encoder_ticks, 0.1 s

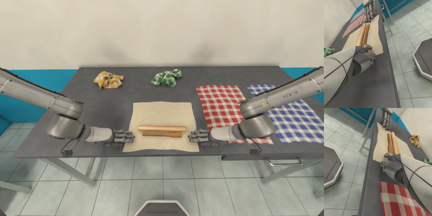R joints 99 67 -138 122 -152 0 -132, 412 -245 792, 0 -2 -100, 30 95 -2, 40, tips 30 104 101, 29 155 104, 5 166 110, -19 156 105. L joints 98 68 -138 122 -151 0 -133, 408 249 792, 0 2 -100, -32 95 2, 39, tips 30 -104 101, 29 -155 105, 5 -166 110, -19 -156 105. Torso joints 690. Base. Head 0 48. Camera 134 0 1387, 67 0 -75, 0 -100 0
3171,2808,477,3435,319,2048,551,40,30,104,101,29,155,104,5,166,110,-19,156,105,3169,2820,475,3439,329,2050,538,39,30,-104,101,29,-155,105,5,-166,110,-19,-156,105,690,0,0,2048,2048,2594

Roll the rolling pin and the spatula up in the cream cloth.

3171,2807,476,3443,320,2058,549,39,30,104,101,29,155,104,6,163,114,-19,156,105,3169,2817,472,3447,331,2062,536,38,31,-104,101,29,-155,104,6,-161,115,-19,-156,105,690,0,0,2048,2047,2594
